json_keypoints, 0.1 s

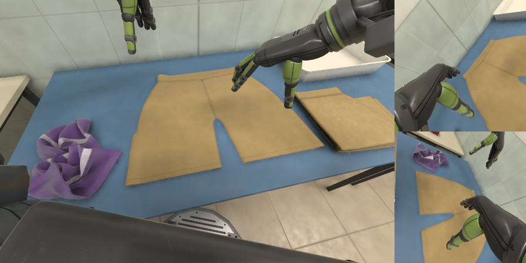R 379 -80 1000, -1 0 -100, 34 94 -1, 96, tips 15 -12 123, 21 106 124, 4 106 125, -13 107 122, -28 104 102. L 454 205 1067, 0 0 -100, -100 0 0, 96, tips 15 12 123, 21 -106 124, 4 -106 125, -13 -107 122, -28 -104 102. Base. Head 10 55. Camera 93 13 1238, 56 10 -82, 17 -99 0
{"right": {"points": [380.5, -79.4, 1119.6, 359.6, -134.3, 1000.1, 399.2, -25.3, 999.2], "thumb": [15.0, -12.1, 123.1], "index": [21.1, 105.7, 124.2], "middle": [4.0, 106.4, 125.3], "ring": [-12.5, 106.7, 121.6], "little": [-28.2, 104.4, 102.2]}, "left": {"points": [453.9, 204.8, 1187.0, 395.6, 204.5, 1067.1, 511.6, 204.5, 1066.9], "thumb": [15.1, 12.0, 123.1], "index": [21.1, -105.6, 124.2], "middle": [4.0, -106.2, 125.3], "ring": [-12.5, -106.9, 121.5], "little": [-28.1, -104.4, 102.2]}, "base": [0.0, 0.0, 0.000], "head": [0.173, 0.961]}

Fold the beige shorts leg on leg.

{"right": {"points": [379.9, -78.4, 1119.2, 358.9, -133.4, 999.6, 398.5, -24.4, 998.8], "thumb": [15.0, -10.0, 123.6], "index": [21.1, 103.7, 124.7], "middle": [3.9, 103.8, 125.3], "ring": [-12.6, 104.2, 121.6], "little": [-28.2, 102.9, 103.2]}, "left": {"points": [454.5, 204.9, 1186.4, 396.1, 204.9, 1066.6, 512.1, 204.4, 1066.3], "thumb": [15.1, 10.0, 123.6], "index": [21.1, -103.6, 124.7], "middle": [4.0, -103.7, 125.3], "ring": [-12.5, -104.4, 121.5], "little": [-28.1, -102.9, 103.2]}, "base": [0.1, 0.1, 0.000]}
